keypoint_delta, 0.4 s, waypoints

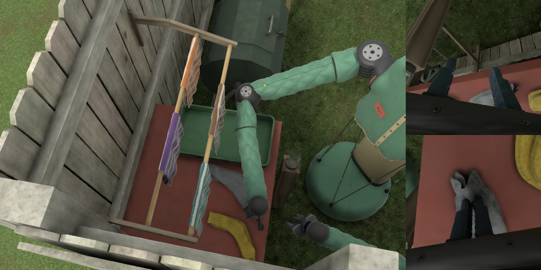R 95 1794 405, -5 99 12, -93 0 -38, 6. L 275 1766 351, -28 87 40, -82 0 -57, 49. Base. Camera 1820, -7 91 41, 100 8 0

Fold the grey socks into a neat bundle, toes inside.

R478456546526502454519502447 L500499501 B500500500
